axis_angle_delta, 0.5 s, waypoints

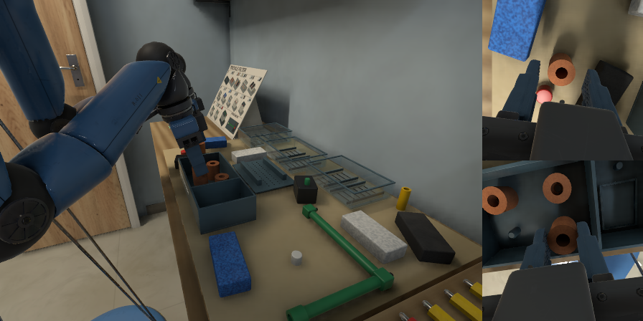R 374 83 105, 24 0 -97, 1 -100 0, 33. L 429 342 86, 25 -1 -97, 0 -100 1, 50. Base. Camera 288 -417 347, 32 85 -42, 93 -36 -2

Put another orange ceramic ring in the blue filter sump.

right position: 0.0 0.0 -1.0; rotation: -0.04 0.74 -0.67 0.4; gripper: 0.0
left position: 0.0 0.0 -0.5; rotation: 0.70 0.38 0.60 0.6
base: 0.0 0.0 0.0
